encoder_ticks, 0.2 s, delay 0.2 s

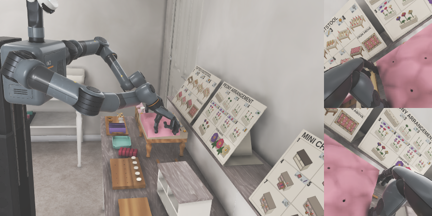R joints 69 25 -79 86 37 -67 76, 631 80 205, 1 -1 -100, 99 16 1, 70, tips 15 4 124, 27 89 125, 6 92 125, -13 40 65. L joints 52 89 -79 122 34 -58 95, 552 332 203, 1 1 -100, -92 -40 -1, 47, tips 16 -4 124, 28 -90 125, 6 -44 73, -13 -40 66. Torso joints 744. Base. Camera 677 -1238 759, -5 95 -32, 99 8 8
2838,2338,1153,3028,2465,1282,2912,70,15,4,124,27,89,125,6,92,125,-13,40,65,2638,3056,1145,3441,2434,1393,3131,47,16,-4,124,28,-90,125,6,-44,73,-13,-40,66,744,0,0,2048

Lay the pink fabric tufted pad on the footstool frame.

2897,2148,1141,2825,2482,1298,2912,74,17,1,124,27,92,125,6,92,125,-13,40,65,2609,3134,1148,3369,2478,1536,3043,49,16,-2,124,27,-90,125,6,-44,73,-13,-40,66,744,0,0,2048
